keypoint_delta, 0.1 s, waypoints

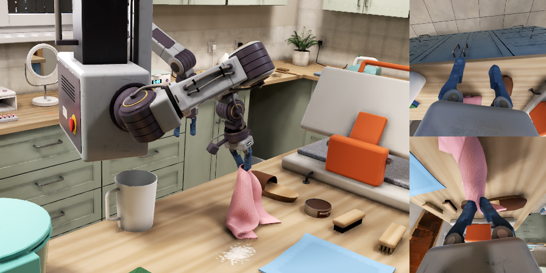R 142 500 1282, 30 95 11, -72 15 68, 3. L -39 506 1585, 0 100 0, 90 0 44, 44. Base. Camera 671, 2 31 95, 100 -6 0

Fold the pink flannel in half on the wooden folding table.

R461554536508497493501500499 L498500501504500497503501498 B500500500
